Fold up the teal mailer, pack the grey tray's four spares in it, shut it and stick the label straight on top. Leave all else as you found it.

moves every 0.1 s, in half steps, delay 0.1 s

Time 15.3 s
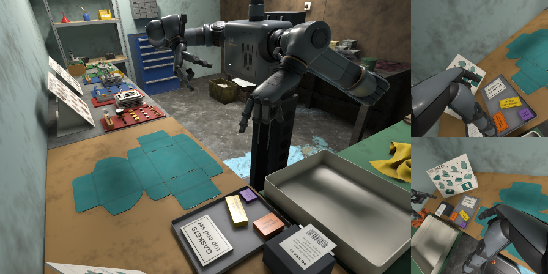C530 R497557458582552474445555437071t517487622i529605624m506544575r487541567e448543570 L536572388500600500587500550071t517513622i529395623m506456575r487460567e628567433

R468402482473530400500e510564543
R427402487476538397500e516568543
R383414491478544394500e520568544
R343438501484550391500e525566548
R308474514489556387500e529564549
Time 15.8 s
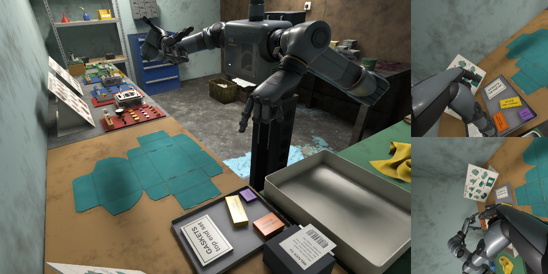C530 R488531453581471449483572432071t517487622i529605624m506544575r487541567e451560580 L536571388500600500587500550071t517513622i529395623m506456575r487460567e628567433

R285518528495560387500e533562550
R274568547499562388500e538560551
R277618568505564388500e542556552
R298666587510562387500e546552551
R333694598514560390500e546546545
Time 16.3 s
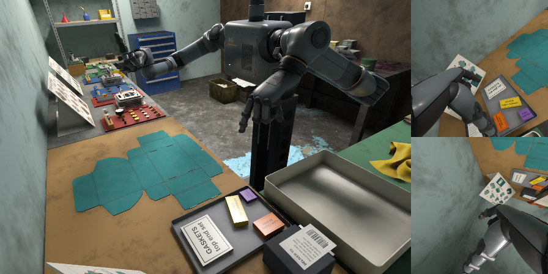C530 R429533460486428432520565427071t517487622i529605624m506544575r487541567e460575594 L536572388500600500587500550071t517513622i529395623m506456575r487460567e628568432

R379704594517552398500e540542530
R426694573519542408500e533538510
R466672542520530416500e523534488
R495644515517520422500e512530471
R511618499513516421500e503524460
